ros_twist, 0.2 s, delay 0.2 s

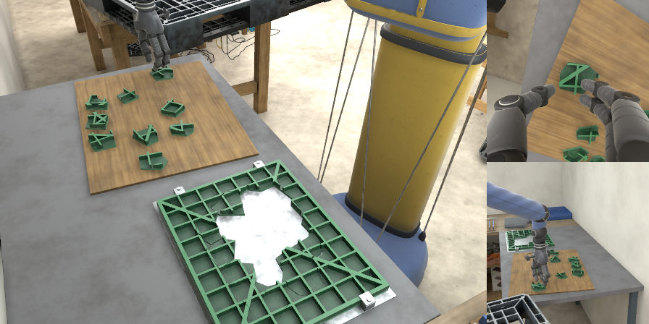R 445 -711 63, 0 0 -100, 7 100 0, 44, tips 0 -34 177, 15 33 178, -15 33 178. Base. Camera 1216 430 754, -55 -52 -65, -68 73 0

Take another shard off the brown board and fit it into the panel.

twist: {linear: {x: 0.004, y: 0.001, z: -0.019}, angular: {x: 0.00, y: 0.00, z: 0.00}}
gripper: {position: 0.044}
thumb: {thumb_x: 0.000, thumb_y: 0.000, thumb_z: 0.000}
index: {index_x: 0.000, index_y: 0.000, index_z: 0.000}
middle: {middle_x: 0.000, middle_y: 0.000, middle_z: 0.000}
cmd_vel: {linear: {x: 0.000, y: 0.000}, angular: {z: 0.00}}
